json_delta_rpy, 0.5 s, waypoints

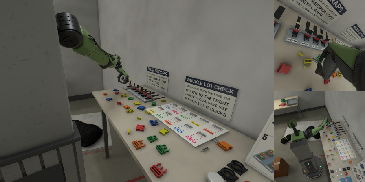R 456 -602 119, -5 27 -96, -55 -81 -20, 1, tips 18 35 106, 19 56 108, 6 45 63, -10 43 56. Base. Camera -567 -84 439, 79 -52 -32, -55 -84 1

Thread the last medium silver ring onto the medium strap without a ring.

{"arm": {"position": {"x": 55.2, "y": -20.4, "z": 0.5}, "rotation": {"roll": -11.6, "pitch": -2.2, "yaw": 34.6}, "grip": 0.00, "thumb": {"thumb_x": 0.9, "thumb_y": 5.2, "thumb_z": -2.5}, "index": {"index_x": 1.3, "index_y": -6.7, "index_z": -3.6}, "middle": {"middle_x": 0.0, "middle_y": -0.5, "middle_z": 0.2}, "ring": {"ring_x": 0.0, "ring_y": -0.4, "ring_z": 0.3}}}
